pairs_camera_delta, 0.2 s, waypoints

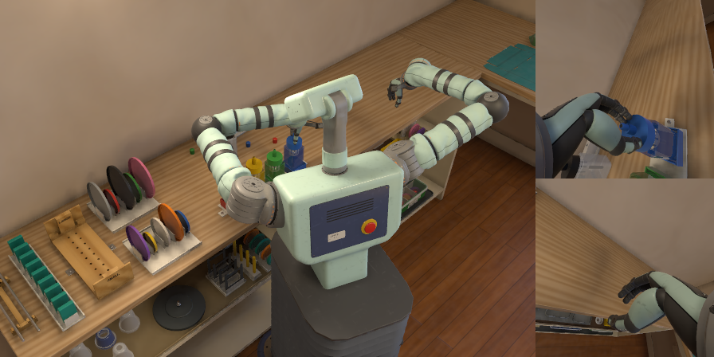R 452 -277 2006, 0 73 68, -23 -66 71, 30, tips 13 18 104, 20 61 105, 6 61 105. L 92 -143 1935, -3 73 69, 4 69 -72, 31, tips 13 -16 105, 20 -60 105, 6 -60 106. Base. Camera 1361, 0 -73 -68

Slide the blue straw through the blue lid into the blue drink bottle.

R: position x=+0 y=+0 z=+0 grip=-1 thumb thumb_x=+0 thumb_y=+0 thumb_z=+0 index index_x=+0 index_y=+0 index_z=+0 middle middle_x=+0 middle_y=+1 middle_z=+0 | L: position x=+0 y=+0 z=+0 grip=+7 thumb thumb_x=-1 thumb_y=+4 thumb_z=-1 index index_x=+0 index_y=-1 index_z=+0 middle middle_x=+0 middle_y=-1 middle_z=-1
